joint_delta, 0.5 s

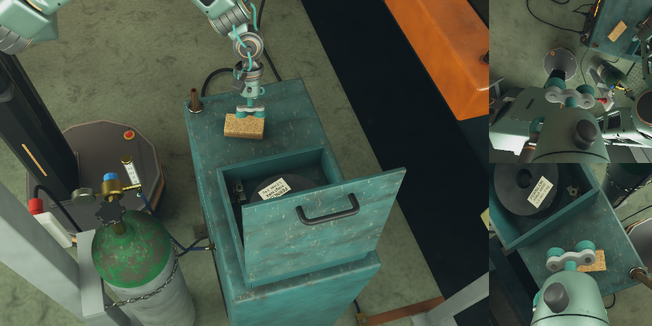R joints 122 0 -11 92 18 -30 -88, 563 -415 149, -6 -41 -91, -96 28 -6, 40. L joints 166 -11 58 78 54 -83 5, 381 -73 562, 0 0 -100, 0 -100 0, 40. Torso joints 779. Camera 362 -1089 1095, 14 49 -86, 97 -26 1

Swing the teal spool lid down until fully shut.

R490417380494582501420500 L499500500500500500500500
